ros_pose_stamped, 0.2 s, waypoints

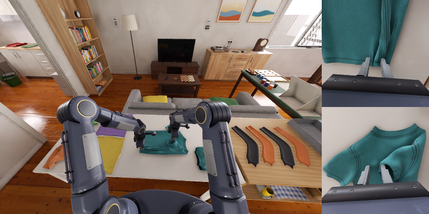R 523 -66 874, -1 0 -100, -100 -5 1, 28. L 441 156 874, 0 0 -100, -100 -6 0, 28. Base. Camera 58 5 1595, 75 4 -66, 5 -100 0
right_pose: {position: {x: 0.5235, y: -0.0662, z: 0.8740}, orientation: {x: 0.726, y: -0.687, z: -0.001, w: 0.003}}
right_gripper: {position: 0.0283}
left_pose: {position: {x: 0.4410, y: 0.1564, z: 0.8738}, orientation: {x: 0.727, y: -0.687, z: -0.001, w: 0.000}}
left_gripper: {position: 0.0285}
base: {forward: 0.0000, left: 0.0000, turn_left: 0.000}

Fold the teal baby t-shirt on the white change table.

right_pose: {position: {x: 0.5372, y: -0.0589, z: 0.8752}, orientation: {x: 0.727, y: -0.687, z: 0.000, w: 0.002}}
left_pose: {position: {x: 0.4540, y: 0.1564, z: 0.8738}, orientation: {x: 0.727, y: -0.687, z: -0.001, w: 0.000}}
base: {forward: -0.0001, left: -0.0001, turn_left: 0.000}
